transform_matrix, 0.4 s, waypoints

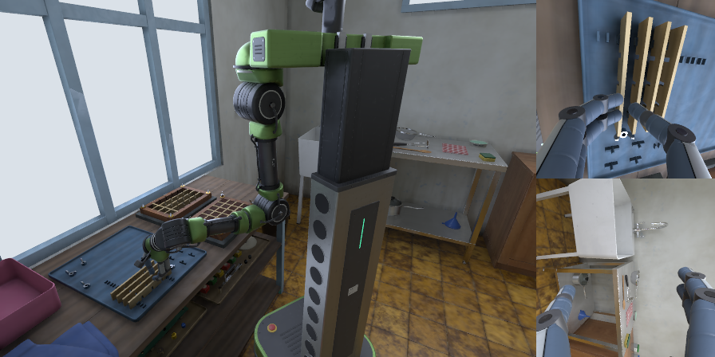R 432 -609 306, 65 -71 -28, 19 -21 96, 126, tips 0 -75 146, 12 74 147, -12 74 147. L 157 591 64, 23 16 -96, 80 54 28, 7, tips 0 12 145, 12 -12 146, -12 -11 146. Base. Camera -654 619 721, 79 -46 -40, -51 -86 -1
right matrix: 0.741 0.185 0.646 0.432 0.672 -0.207 -0.711 -0.609 0.002 0.961 -0.278 0.306; gripper: 0.126; thumb: 0.000 -0.075 0.146; index: 0.012 0.074 0.147; middle: -0.012 0.074 0.147
left matrix: -0.559 0.797 0.227 0.157 0.829 0.536 0.158 0.591 0.004 0.276 -0.961 0.064; gripper: 0.007; thumb: 0.000 0.012 0.145; index: 0.012 -0.012 0.146; middle: -0.012 -0.011 0.146
base: 0.000 0.000 0.000

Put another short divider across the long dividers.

right matrix: 0.741 0.185 0.646 0.432 0.672 -0.206 -0.712 -0.609 0.001 0.961 -0.277 0.306
left matrix: -0.559 0.798 0.227 0.156 0.829 0.536 0.158 0.592 0.005 0.277 -0.961 0.044; thumb: 0.000 0.013 0.145; index: 0.012 -0.012 0.147; middle: -0.012 -0.011 0.147
